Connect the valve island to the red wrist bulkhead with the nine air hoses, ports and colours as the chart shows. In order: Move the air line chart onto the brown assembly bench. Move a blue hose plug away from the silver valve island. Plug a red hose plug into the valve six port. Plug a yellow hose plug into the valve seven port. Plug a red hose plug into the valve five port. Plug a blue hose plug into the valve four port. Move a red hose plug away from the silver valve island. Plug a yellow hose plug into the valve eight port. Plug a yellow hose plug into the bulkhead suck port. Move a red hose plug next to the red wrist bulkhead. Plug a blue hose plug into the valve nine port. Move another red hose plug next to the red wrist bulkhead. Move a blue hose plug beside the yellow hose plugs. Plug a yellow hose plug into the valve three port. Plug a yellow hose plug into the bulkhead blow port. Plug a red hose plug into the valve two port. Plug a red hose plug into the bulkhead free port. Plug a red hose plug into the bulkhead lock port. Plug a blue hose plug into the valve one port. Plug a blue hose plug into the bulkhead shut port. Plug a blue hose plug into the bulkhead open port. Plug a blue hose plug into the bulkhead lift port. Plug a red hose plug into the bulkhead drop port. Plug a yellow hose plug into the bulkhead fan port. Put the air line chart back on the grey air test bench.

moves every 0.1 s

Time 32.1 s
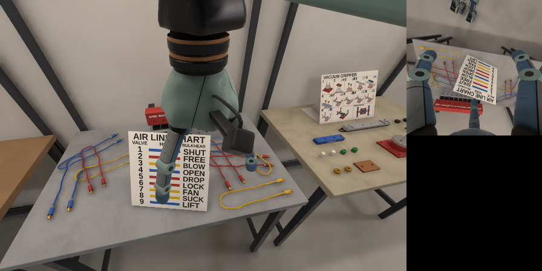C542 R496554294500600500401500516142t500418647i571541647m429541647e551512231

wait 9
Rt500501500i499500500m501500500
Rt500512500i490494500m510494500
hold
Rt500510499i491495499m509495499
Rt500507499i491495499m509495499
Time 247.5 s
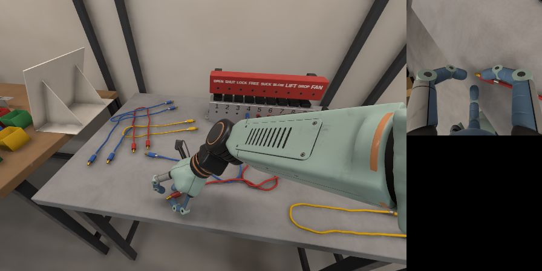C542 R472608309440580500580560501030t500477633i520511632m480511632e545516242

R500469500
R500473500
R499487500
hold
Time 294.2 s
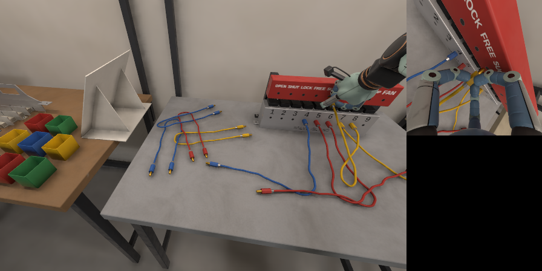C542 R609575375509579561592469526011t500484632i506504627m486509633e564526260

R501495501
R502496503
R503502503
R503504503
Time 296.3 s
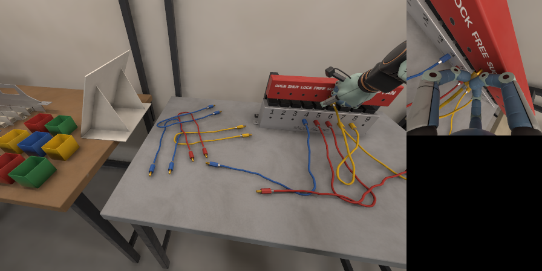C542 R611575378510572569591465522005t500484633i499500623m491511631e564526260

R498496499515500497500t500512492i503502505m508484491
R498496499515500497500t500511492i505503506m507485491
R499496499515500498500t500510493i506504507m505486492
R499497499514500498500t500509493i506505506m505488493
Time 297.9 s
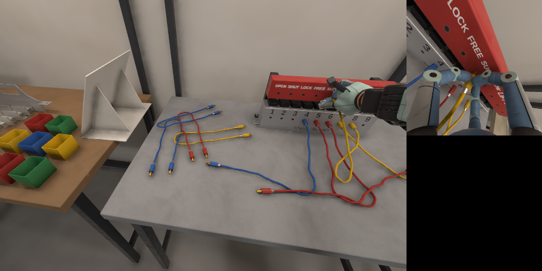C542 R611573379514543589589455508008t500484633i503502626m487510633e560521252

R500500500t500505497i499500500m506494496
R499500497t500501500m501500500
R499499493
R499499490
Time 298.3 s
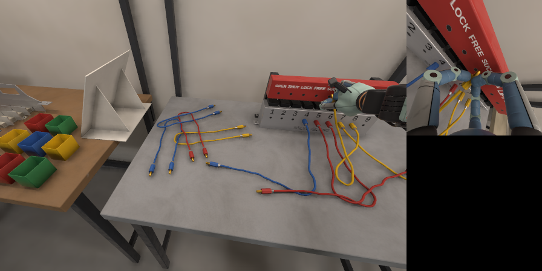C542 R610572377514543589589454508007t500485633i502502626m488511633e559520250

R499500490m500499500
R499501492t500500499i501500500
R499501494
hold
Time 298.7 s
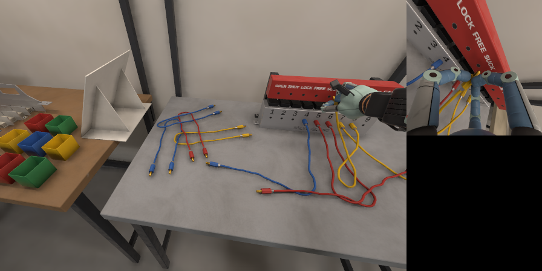C542 R610573374514543589589455508008t500484633i503502626m488510634e558519248

hold
hold
R499499501495499501500m500499499
R498498502489499502500t500501500
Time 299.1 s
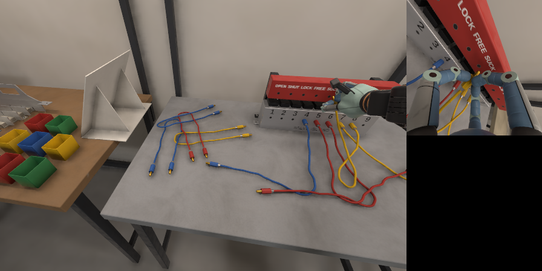C542 R609573374513548587589456511008t500484633i503502626m487510633e558519248

R498498503485500503500
R499499502484500503500
R500500501485500502500
R500500502485500502500t500501499
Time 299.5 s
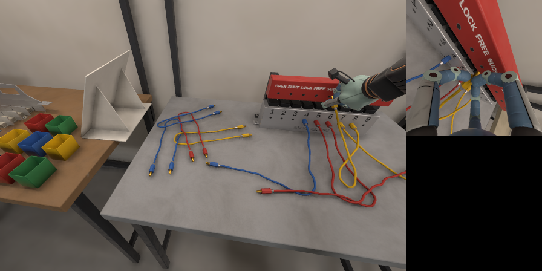C542 R609573374511567573591463521008t500484633i503502626m487510633e560521252

R500500501490500501500m501498499
hold
Rt500502499
hold
hold
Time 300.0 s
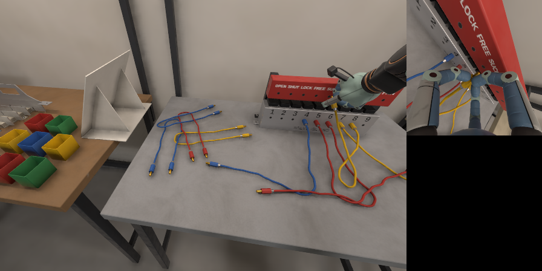C542 R609573374510572569591465523008t500484633i503502626m487510633e562523255

R504503496500502500500
R509507490500505500500
R515511483500508501500
R521515479499511500500
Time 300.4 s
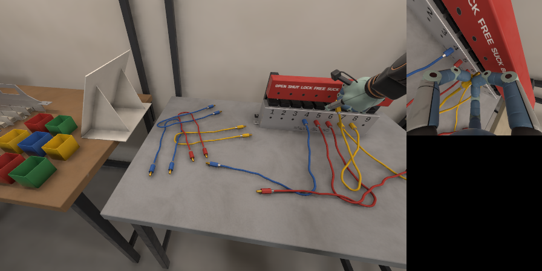C542 R613576370515572568592466516008t500484633i503502626m487510633e561522253

R525517477499513500500
R525517477499514500500m502497499
R525516479499515500500
R527516479499515500500t500502499i501501501
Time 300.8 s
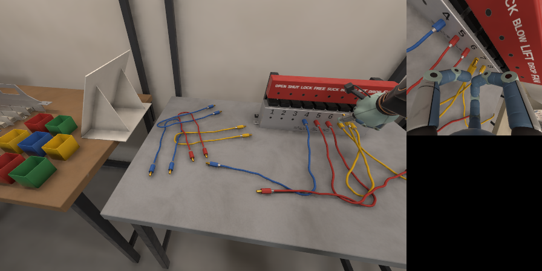C542 R623582361526572564594466500006t500485633i503502626m488509633e560520250

R527516479499516501500i505503504
R526515479498516501500i507504505
R526515478498516500500t500500501i506504505
R526515478499516500500i504502503m499499500
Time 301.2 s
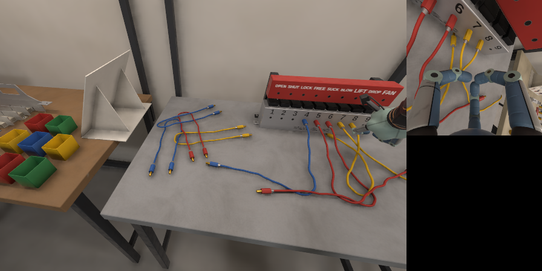C542 R636590350541574553591467476009t500487632i509505631m489508632e561520249

R526514477499516501500i503501502
R525513475498515501500i502501501
R524512475498515501500
R524512474499516501500
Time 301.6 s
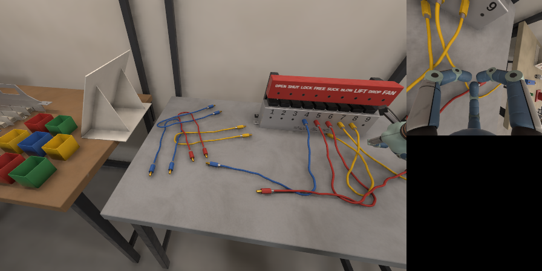C542 R646595340550575543585468458011t500486633i511506632m488507632e563521250

R524512473499516501500
R523511473498515501500
R523510472498513502500
R523510471499513502500
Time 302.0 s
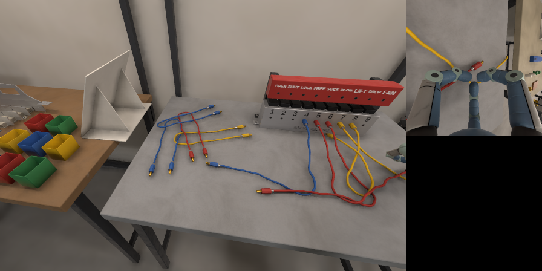C542 R658601326557578527573469439011t500486633i512507632m488507632e566522251

R523509471499512502500
R523508471499510501500
R522508470499509501500
R521507469499508502500
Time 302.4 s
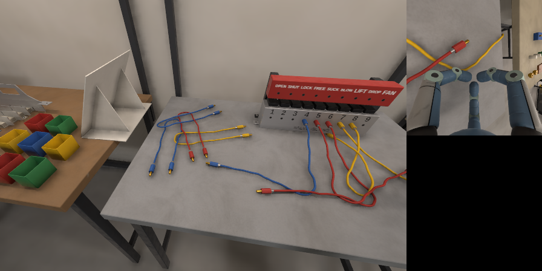C542 R668605313558579518563470428011t500486633i512507632m488507632e570523250

R521507469499507502500
R520508469499506502500
R516512475499505501500
R511514482500505500500
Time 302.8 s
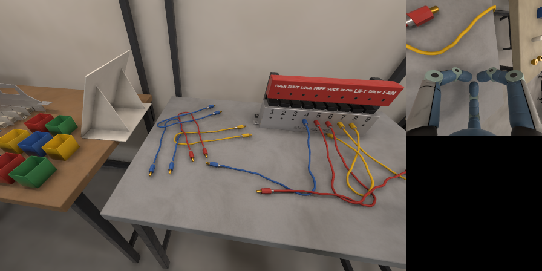C542 R676609300557581512557471423011t500486633i512507632m488507632e573523250

R506514490500504500500
R502511497
R500507500
hold
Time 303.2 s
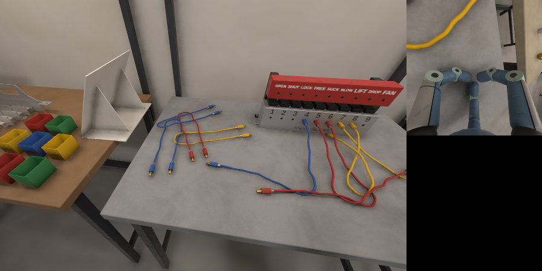C542 R678614297558581510554471421011t500486633i512507632m488507632e575524250

hold
hold
R500488500t500492499i507504500m493504500
R498475501499499500500
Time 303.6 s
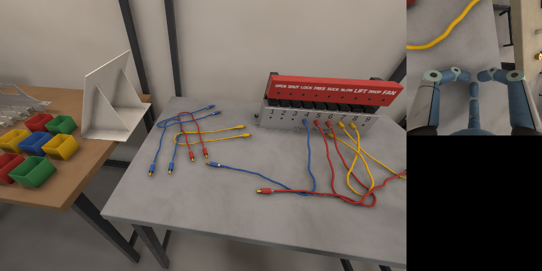C542 R677610297558581509554471421018t500483633i514508632m485508632e575524250

R488470504496493498500t500493500m494504500
R479472508492486497500
R473479510489481498500
R472487510488479498500
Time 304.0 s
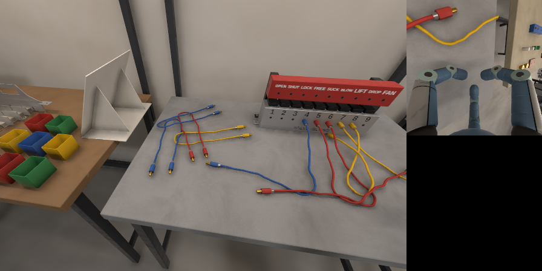C542 R668599301558580512569459440028t500478633i518511632m481511632e567520246

R473493510487479498500
R474494509487479498500
R475495509487479499500
R477497509487479499500
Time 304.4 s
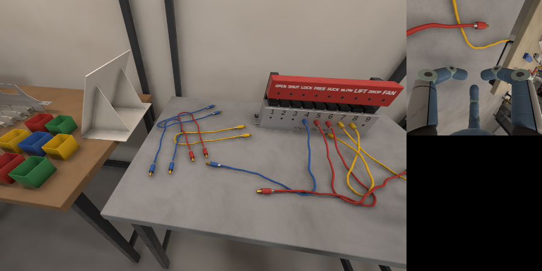C542 R657597305556582515582449474028t500478633i519511632m481511632e560517243

R478497508487480498500
R478497508487479498500
R478497508487479498500
R480497508487479498500
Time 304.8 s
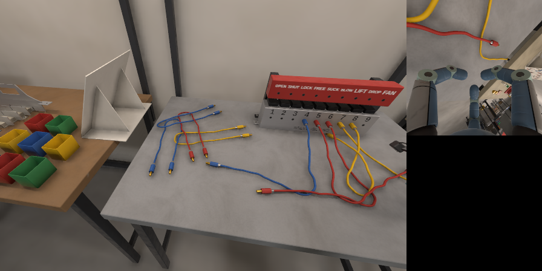C542 R648596308554583516583444507028t500478633i519511632m481511632e556516240

R480497508487478497500
R480497507487479497500
R480498507487479498500
R481498507488479498500
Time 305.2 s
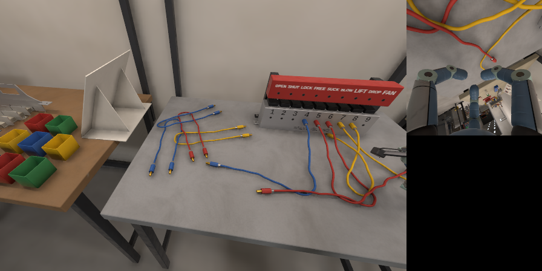C542 R638595312552584517570447549028t500478633i519511632m481511632e554515238

R481497507488479497500
R482497507488479497500
R482498507488479497500
R482498506488479497500
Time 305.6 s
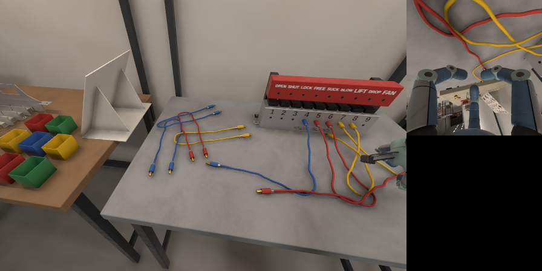C542 R631594315551585517549455574028t500478633i519511632m481511632e552514236

R482497506488478497500
R482497507488478497500
R482498507489479497500
R482498507489479497500
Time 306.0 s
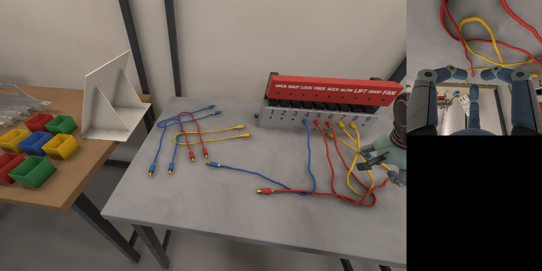C542 R622592318548586519515471594028t500478633i519511632m481511632e550514235

R482498506488478496500
R482497507489478496500
R482497507489478497500
R483497506489478497500
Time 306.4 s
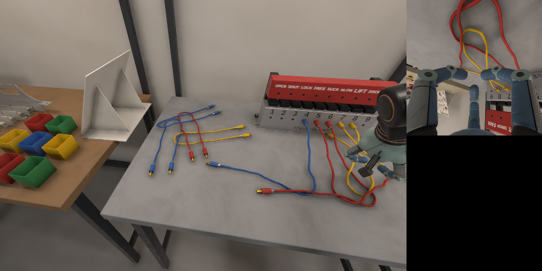C542 R614591321547586520481488597028t500478633i519511632m481511632e550514233

R482498507489478496500
R482498507489478496500
R482498506489478496500
R482497507490478496500
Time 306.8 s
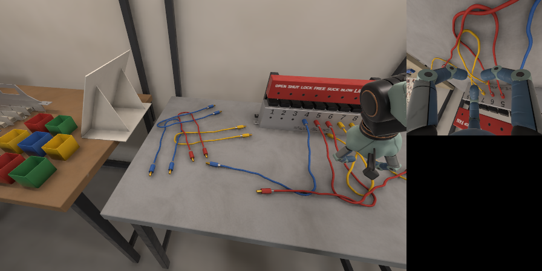C542 R606590324545587521449506586028t500478633i519511632m481511632e549513233

R481497507490478496500
R481498507489478496500
R481498507490478495500
R481498507490478495500
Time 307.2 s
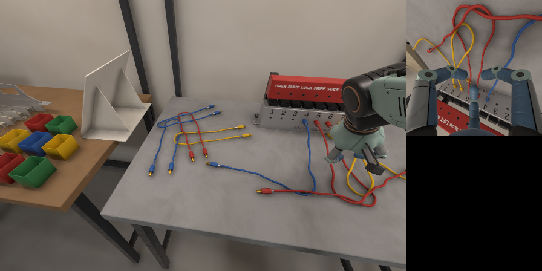C542 R597589327544587522424523561028t500478633i519511632m481511632e549513232

R481497507490477496500
R481497507491478496500
R480498507491478495500
R479497507490477495500
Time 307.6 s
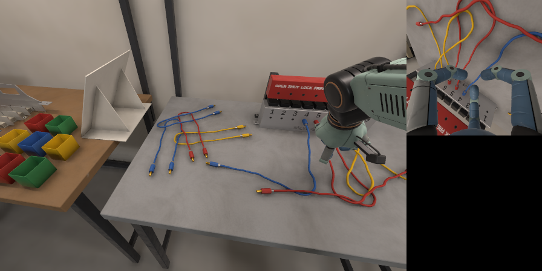C542 R589588331542587524411536528028t500478633i519511632m481511632e549513232

R479497508491477496500
R478497508491477495500
R477497508491478495500
R477497509492478495500
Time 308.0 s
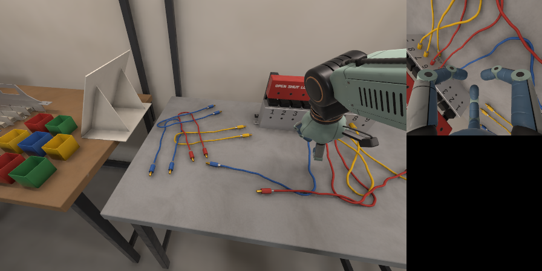C542 R579586335540588525411544490028t500478633i519511632m481511632e550514234

R476497509492477495500
R474496509492477495500
R472496510493477495500
R472497510494479496500
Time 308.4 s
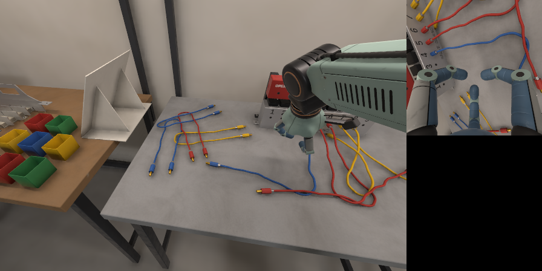C542 R567585339538588529424547455028t500478633i519511632m481511632e549514236

R476497508495483497500
R482497507496487498500
R491499504498493499500
R497500501
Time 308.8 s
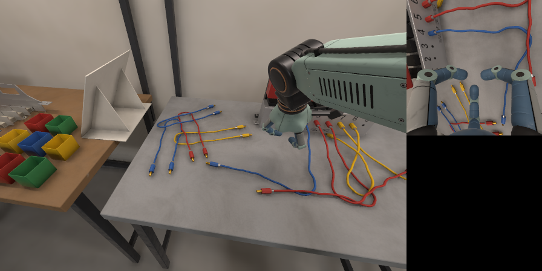C542 R561584342536588530433547442028t500478633i519511632m481511632e549515238

hold
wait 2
B500498500
B499495500
B499491500
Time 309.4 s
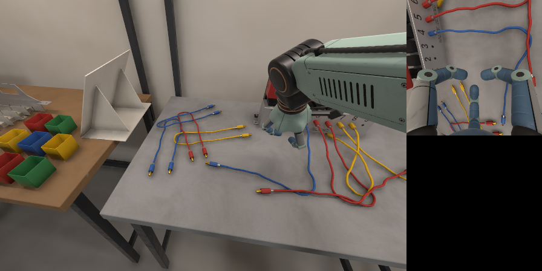C542 R561584342535588530433547442028t500478633i519511632m481511632e549515238

B498487500
B498484500
B497481500
B497478500
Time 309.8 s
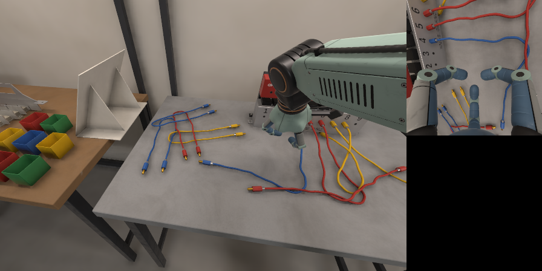C542 R561584342535588530433547442028t500478633i519511632m481511632e549515238

B496476500
B496473500
B495470500
B495468500
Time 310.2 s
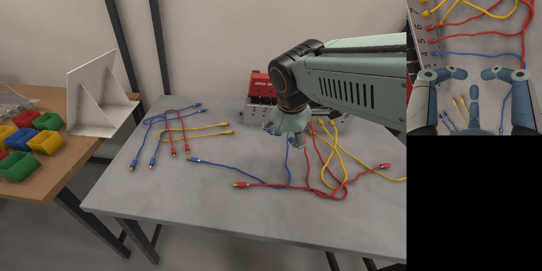C542 R560584342535588530433547442028t500478633i519511632m481511632e549515238

B495466500
B495465500
B495464499
B494463499
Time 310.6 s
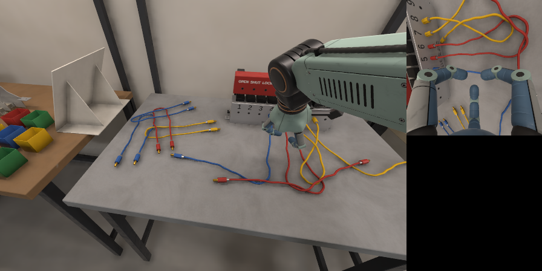C542 R561584342535588530433547442028t500478633i519511632m481511632e549515238

B494462500
B494461500
B495462500
B495462500
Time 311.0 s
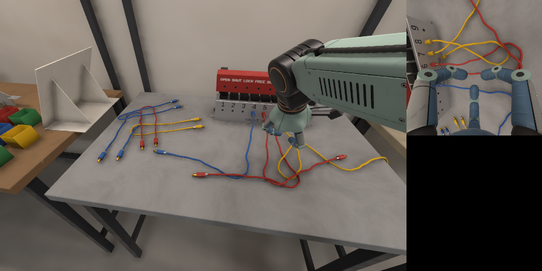C542 R560584342535588530433547442028t500478633i519511632m481511632e551515237

B495463500
B494465500
B495466500
B495467500
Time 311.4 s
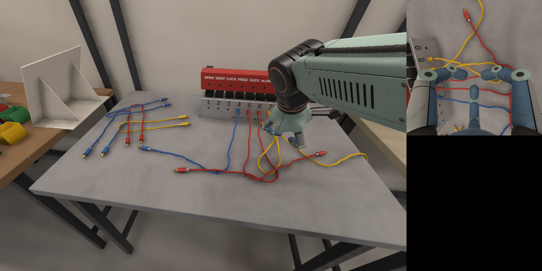C542 R560584342535588530433547442028t500478633i519511632m481511632e549515238

B495469500
B496472500
B497475500
B497477500
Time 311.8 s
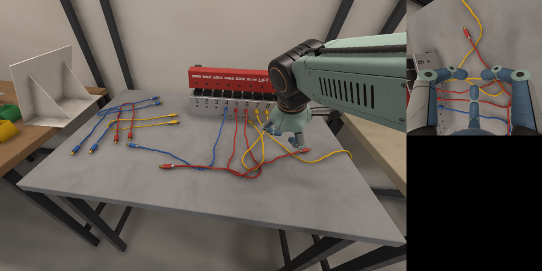C542 R560584342535588530433547442028t500478633i519511632m481511632e550515237

B497480500
B497483500
B498486500
B498490500
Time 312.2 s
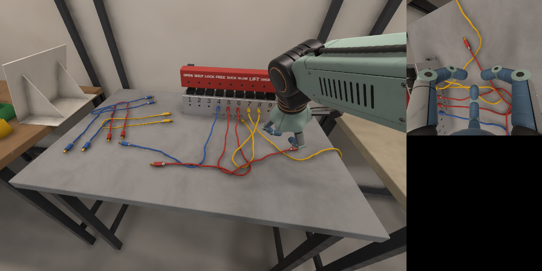C542 R560584342535588530433547442028t500478633i519511632m481511632e549515238

B499493500
hold
hold
hold
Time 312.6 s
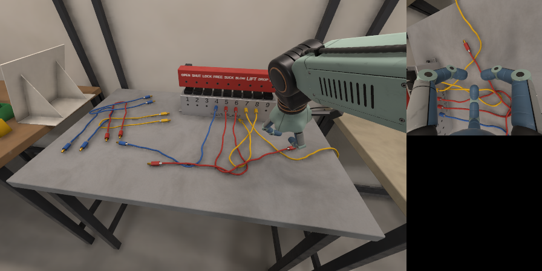C542 R560584342535589530433547442028t500478633i519511632m481511632e549515238

hold
hold
hold
R494504502501496500500
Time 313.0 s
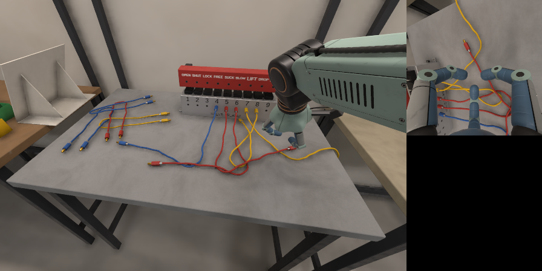C542 R560584342535588531434547441028t500478633i519511632m481511632e549515238

R488508505501491499500
R484511506502486498500
R482513507504482498500
R482512507505480498500
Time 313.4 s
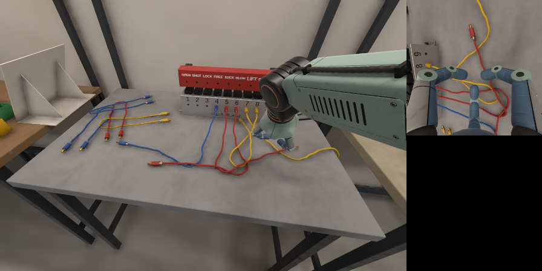C542 R553589345529586542450551430028t500478633i519511632m481511632e549514236

R482511507505480498500
R482513507505481498500
R482513507505482498500
R483512506504485499500
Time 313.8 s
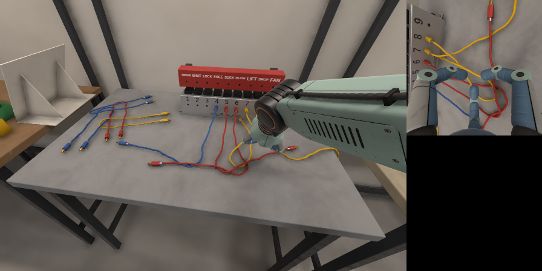C542 R545594349519582554473558423028t500478633i519511632m481511632e549514235

R486509505502489499500
R492506503
hold
hold
hold
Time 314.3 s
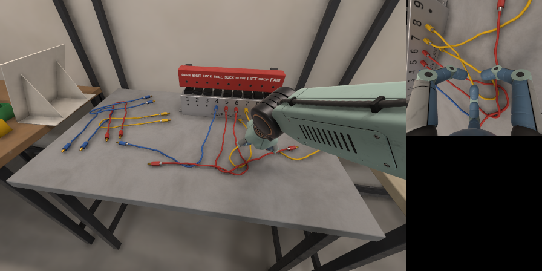C542 R542596350516581556479558422028t500478633i519511632m481511632e549514236

R499508508503499500500
R499515516505498499500
R498518519506497499500
R498519518506497500500
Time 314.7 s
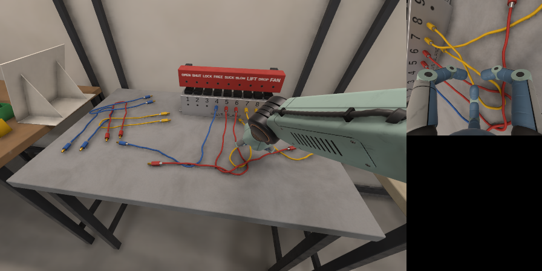C542 R542601355515578561481562424028t500478633i519511632m481511632e548515241

R499519512
R500518506
R500515503
R500511502
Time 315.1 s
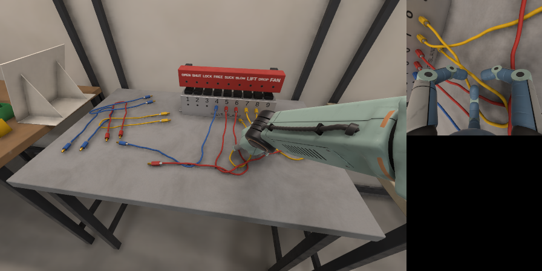C542 R541609360514576564483565426028t500478633i519511632m481511632e547518246

R501506501
hold
R500500500
hold
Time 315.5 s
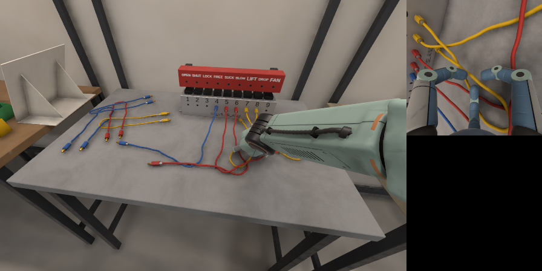C542 R541611360514576564483566427028t500478633i519511632m481511632e547518247

hold
R500495500
R500492500500501500500
R501493500496505503500
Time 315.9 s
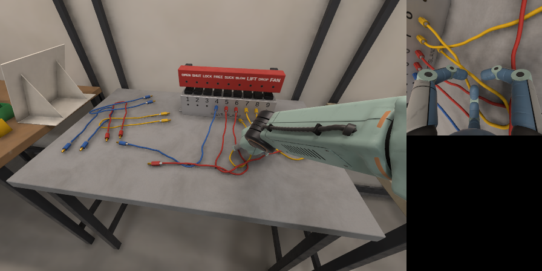C542 R541609360514576564482566427028t500478633i519511632m481511632e547518247

R502497500491509506500
R501499500489511508500
R500499500490511508500
R501499499490510508500
